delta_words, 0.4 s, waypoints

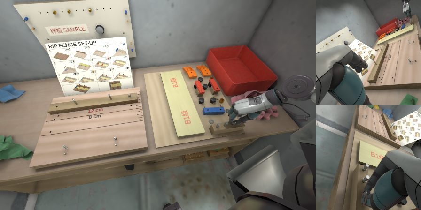R 364 568 323, 0 100 0, -99 0 17, 0, tips 21 43 153, 24 70 155, 9 54 83. L -712 416 187, 26 94 23, -71 35 -62, 119, tips 21 14 152, 30 -130 154, 6 -130 154. Base. Head -27 54. Camera 656, 0 81 59, 100 0 0

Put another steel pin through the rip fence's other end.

R left 2 up 46 away 1t501510497i501490497m500501496 L right 0i500500500m500500500 B500500500 E500500
